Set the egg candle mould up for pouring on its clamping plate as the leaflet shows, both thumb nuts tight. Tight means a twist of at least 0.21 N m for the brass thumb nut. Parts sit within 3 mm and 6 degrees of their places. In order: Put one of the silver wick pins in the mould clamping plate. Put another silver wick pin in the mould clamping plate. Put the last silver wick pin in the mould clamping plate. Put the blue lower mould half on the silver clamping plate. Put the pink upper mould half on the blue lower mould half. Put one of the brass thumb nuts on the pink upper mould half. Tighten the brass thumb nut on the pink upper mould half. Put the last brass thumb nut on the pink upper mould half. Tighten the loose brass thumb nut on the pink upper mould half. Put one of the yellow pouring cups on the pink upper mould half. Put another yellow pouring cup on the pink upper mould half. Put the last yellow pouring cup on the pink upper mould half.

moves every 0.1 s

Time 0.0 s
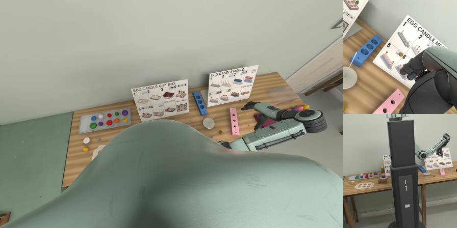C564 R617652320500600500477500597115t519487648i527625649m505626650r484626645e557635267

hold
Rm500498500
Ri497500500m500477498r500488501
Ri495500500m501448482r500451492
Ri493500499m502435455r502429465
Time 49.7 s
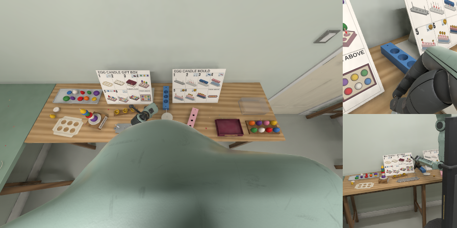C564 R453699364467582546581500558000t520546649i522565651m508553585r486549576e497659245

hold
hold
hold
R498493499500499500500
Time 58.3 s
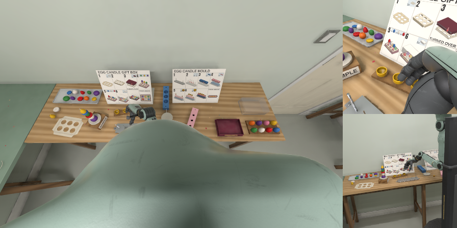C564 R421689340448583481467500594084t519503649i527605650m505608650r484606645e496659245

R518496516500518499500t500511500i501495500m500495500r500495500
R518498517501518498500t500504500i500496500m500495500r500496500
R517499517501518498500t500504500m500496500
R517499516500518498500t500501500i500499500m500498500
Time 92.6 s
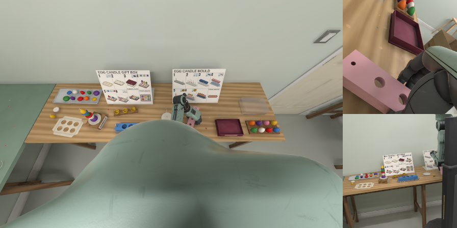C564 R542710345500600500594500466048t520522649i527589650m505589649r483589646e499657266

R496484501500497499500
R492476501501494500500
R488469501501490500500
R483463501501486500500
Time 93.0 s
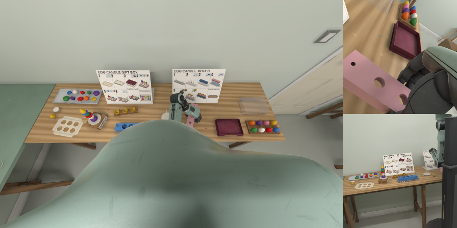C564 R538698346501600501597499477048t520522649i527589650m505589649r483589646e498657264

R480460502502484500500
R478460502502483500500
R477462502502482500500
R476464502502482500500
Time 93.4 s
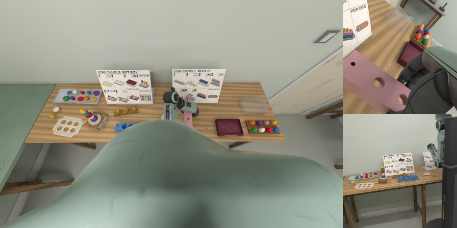C564 R528681347501600505600499504048t519522649i527589650m505589649r483589646e496658259

R475467501501483501500
R473470500501483501500
R472473500502482501500
R471477499501482501500
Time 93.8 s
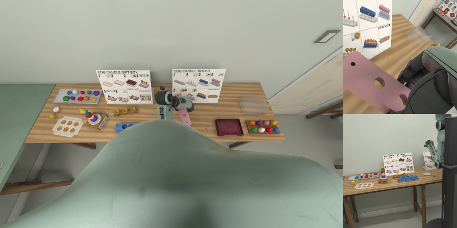C564 R516668347499600507595499531048t519522649i527589650m505589649r483589646e495658257

R469480498501482501500
R467483497500482501500
R466486497500482501500
R464490496500482501500
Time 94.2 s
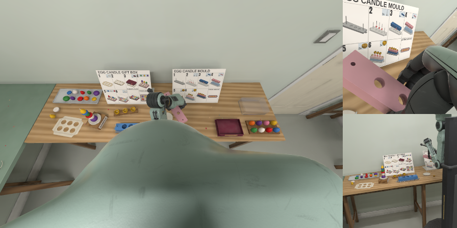C564 R501661345497600507583499556048t519522649i527589650m505589649r483589646e494658255

R461493495499482501500
R459496494499482501500
R456498494499482501500
R453502493499483500500
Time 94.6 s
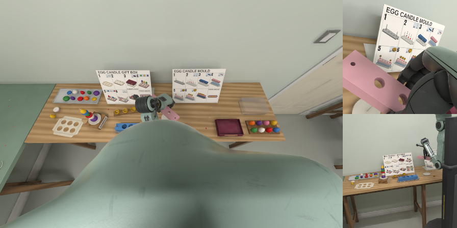C564 R482660343495600505564499577048t519522649i527589650m505589649r483589646e493658253

R451506492498483499500
R450509491498483499500
R450511490499483499500
R450513490499484500500
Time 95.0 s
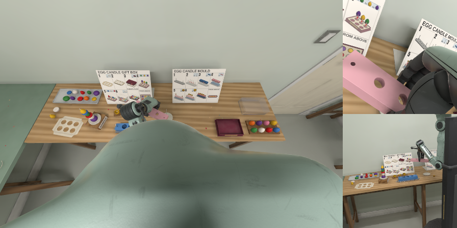C564 R460664338498600502543499590048t519522649i527589650m505589649r483589646e492659252

R450515490498485500500
R451517490498485499500t499526494m501493499r501496499
R452519490499485499500
R452520490500486500500
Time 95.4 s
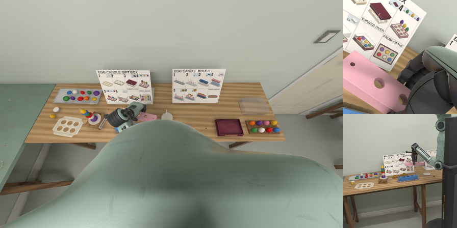C564 R439672334501600500521500598048t519522649i527589650m505589650r484589646e490658252

R454522490499487501500
R457525490499488501500
R461527491500489501500
R470527493500492501500
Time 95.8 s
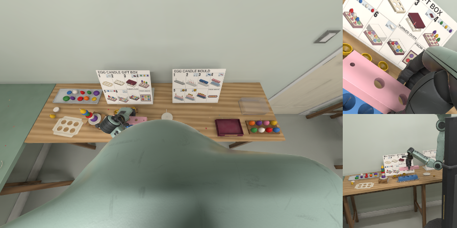C564 R421683329501600500503500600048t518522649i527589650m505589650r484589646e488658252

R479525495500495501500
R489520497500497501500t501526494r500496499
R496515499
R499508500
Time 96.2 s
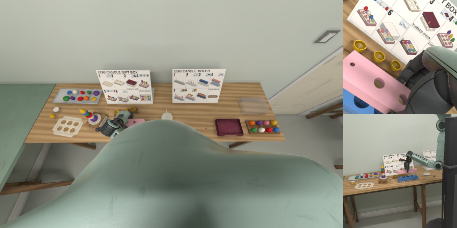C564 R416692328501600500500500600048t519522649i527589650m505589650r484589645e488658252

hold
R500499500500500500500
hold
hold
R501501500
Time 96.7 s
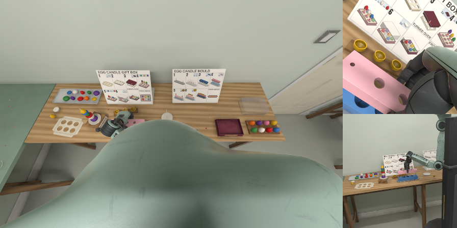C564 R416692328501600500500500600048t519522649i527589650m505589650r484589645e489658251

R502503500500499500500
R501504500
R500504500t502526494
R500505499
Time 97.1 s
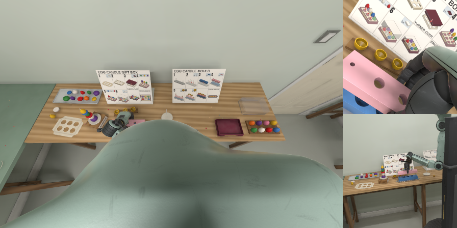C564 R416694328501600500499500600048t519522649i527589650m505589650r484589645e489658251

R500505499
R500504500
R501503500
R501504500
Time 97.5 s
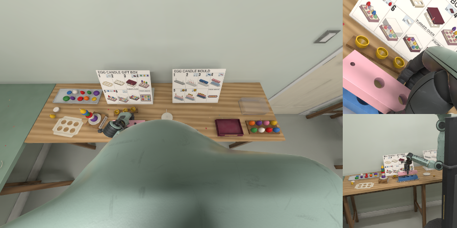C564 R417696328501600500499500600048t519522649i527589650m505589650r484589645e490658251

R500504500
R500504500
R500504500
R501504500
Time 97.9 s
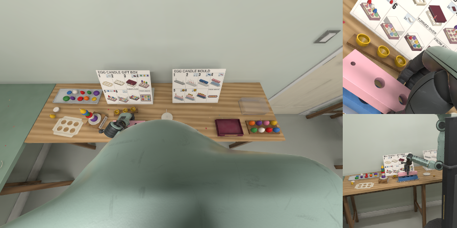C564 R416699328501600500499500600048t519522649i527589650m505589650r484589645e490659250

R501504500
R500504500
R500504500
R500504500
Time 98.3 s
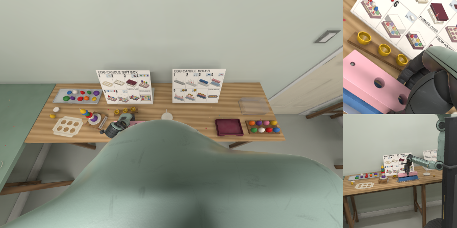C564 R417701328501600500498500600048t519522649i527589650m505589650r484589645e491659250

R500504500
R500504500
R500504500
R501504500
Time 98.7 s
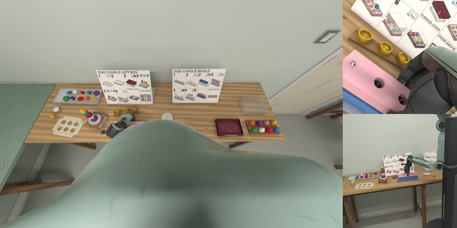C564 R416703328501600500499500600048t519522649i527589650m505589650r484589645e491659250

R501504500
R500504500
R500504500t503526494i500485497
hold
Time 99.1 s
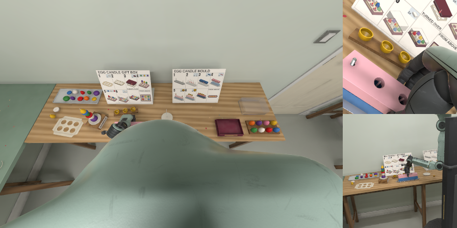C564 R416705328501600500499500600048t519522649i527589650m505589650r484589645e491659250

hold
R500502500t501513498i500493499m500496499r500498500
Rt499500500i499500500m500499500r500499500
R500501500i500501500m500501500r500501500
R500499500
R500495499t500501500r500501500
R500488499t500500499i500501500m500501500r500501500
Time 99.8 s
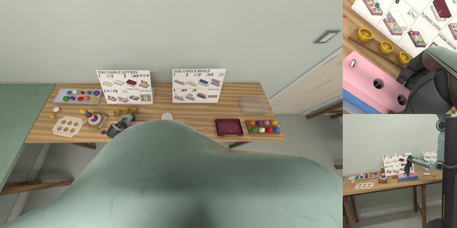C564 R417703328501600500499500600052t519519649i527591650m505591650r484590645e491659250

R500479500t500496500i500504500m500504500r500505500
R500474500t501493500i500509500m500509500r500509500
R500477500t501490500i500511500m500510500r500511500
R500483500t500490500i500511500m500511500r500511500
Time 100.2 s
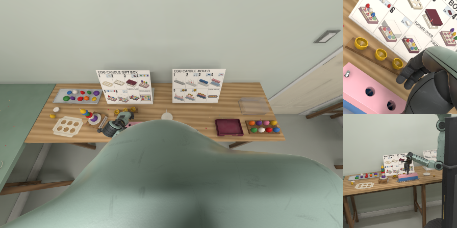C564 R416693328500600500499500600069t520512649i527600650m505600650r484600645e490658251

R500490500
Rt500497500
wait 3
Rt500498501i500503501m500501500r500499500
Rt500492501i501510501m501506500r500481495
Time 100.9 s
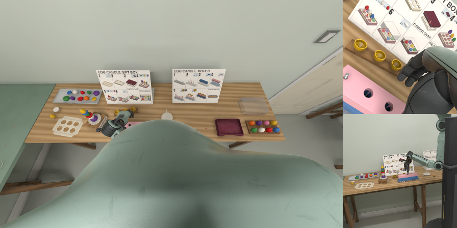C564 R417692328501600500499500600082t519506649i527607651m505606650r484605645e489658251

Rt500485500i502512501m502513500r501453475
Rt500483499i503516499m502517500r503446447
Rt500488498m502515500r503465443
Rr502488461
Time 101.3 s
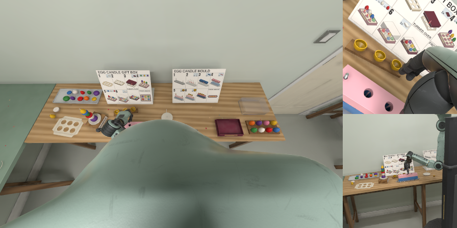C564 R416692328501600500499500600115t519489648i530624650m508624650r486548589e489658251

hold
Rt500499500r500500495
hold
R501499500t500506501i500499500m500498499
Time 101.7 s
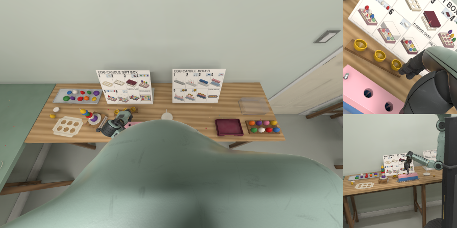C564 R417692328501600500499500600115t519487647i530624650m508626650r487548580e489658251

R503495500500502502500t500510501i500495500m500495499
R507492501500504503500t500512501i500493500m500491500
R512492501500506504500t500511500i501493499m500490500
R516493500500509506500t500510500m500489500
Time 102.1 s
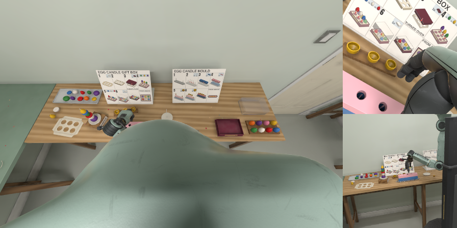C564 R420689329495600500506500600094t519501649i530613651m508616650r487548580e491659250

R521495500501512508500t500510500i501494499m500489500
R525495501501514509500t500511500i500493500m500489500
R527496500502515508500t500511500i500490500m500489500
R528497500502515507500t500511500i500489500m500489500
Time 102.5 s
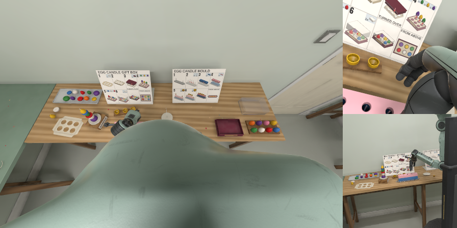C564 R431686329482598505527500596070t519514649i531604650m508602650r487548580e498659245

R529498501502516506500t500509500i500489500m500489500
R530499501502517505500t500502500i500490500m500495500
R530499500502518504500t500501500i500495500m500495500
R531500500502518502500t500497500i500499500m501500500
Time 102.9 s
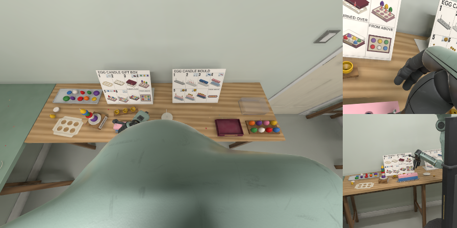C564 R444686330477596513552501586055t519519649i531593650m508594650r487548580e505658239

R532500500502518501500t500505499i500498499m500496499r500500499
R533501500501518500500t500500499i500498500m500499500
R534502501500518499500t500501500
R535503501499517499500t501509500i499494500m500496500r500500498
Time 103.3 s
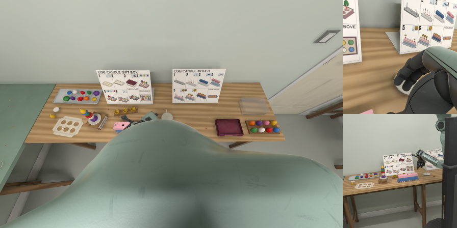C564 R459686330480596520573501568053t519520648i531591650m508592650r487548579e507657235

R536504501498517498500t500500501i500499500m500499501r500500501
R538504501497518496500t500504500i500498500m500497500r500500501
R541506501495517496500t499496500i500503500m500501500
R544509500494517496500
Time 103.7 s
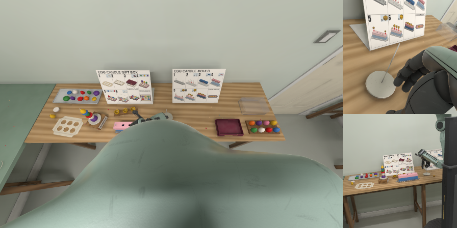C564 R477689330489598518588501547048t519523649i531590650m508590650r487548580e505657233

R546513499493516495500
R547517499492514495500t500499500
R545521498491511496500
R540524497491510496500
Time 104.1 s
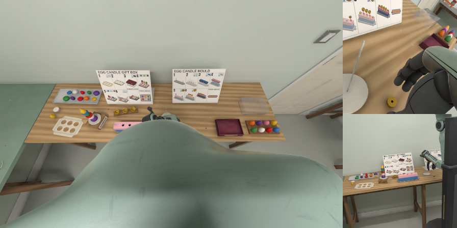C564 R498697329496600507596501528050t519521649i530591650m508591650r487548580e501658233

R530525498492507496500
R520525499494504497500
R510521500497502498500
R504515500499501499500
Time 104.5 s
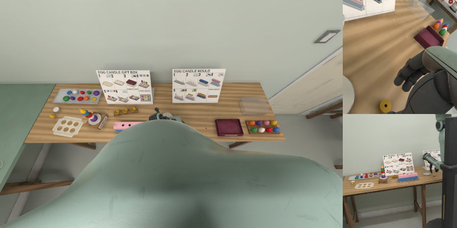C564 R506707328499600500597501522050t519521649i530591650m508591650r487548580e499658234

R501508499
hold
hold
hold
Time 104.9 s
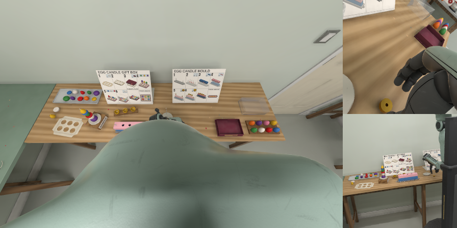C564 R506708328500600500598500522050t519521649i530591650m508591650r487548580e499658234

R500506500t500504500i500497500m500497500
R500514500t500505500i500495500m500495500
R500519500499500499500t500505500
R500521500t500502500i500499500m500499500
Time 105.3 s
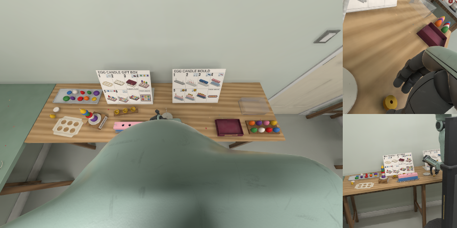C564 R506715328501600499598500522041t519526649i530587650m508586650r487548580e499658234

R499518500t501507499i500497499m500498499r500500498
R500512500t500499500i501500500m500501500r500499500
R500505500t500504500i500497500m500498500r500500499
Rt499497501i500501501m500500501r500500501
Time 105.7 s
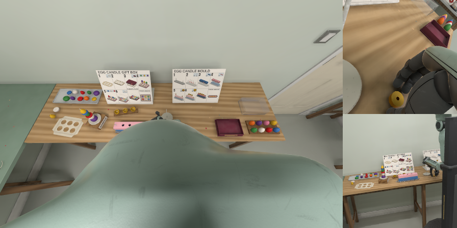C564 R506719328501600499598500522038t520529648i531585650m508586649r487548579e499658234

R500500500t500499500i500499500
Rt500501500i500499500m500499500
Rt500505500i500495500m500495500
Ri500495500
Rt500504500i500495500m500495500
Rt500504500i500494500m500495500
